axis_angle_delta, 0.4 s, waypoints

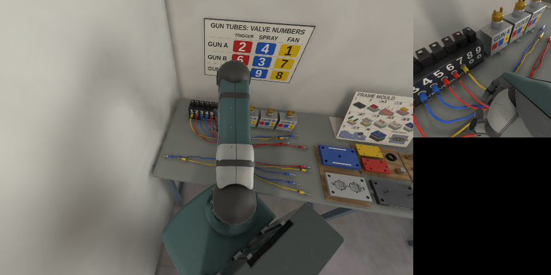R 503 -307 83, 62 27 -73, -23 -83 -50, 12, tips 17 27 106, 17 66 108, 6 43 74. Base. Head -37 55. Camera -2 130 953, 46 -34 -82, -60 -80 0

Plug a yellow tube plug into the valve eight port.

position: -2.2 9.6 -0.5; rotation: -0.51 -0.11 0.85 25.5; gripper: 1.2; thumb: 0.0 0.0 0.0; index: 0.0 0.0 0.0; middle: 0.0 0.0 0.0
base: 0.0 0.0 0.0
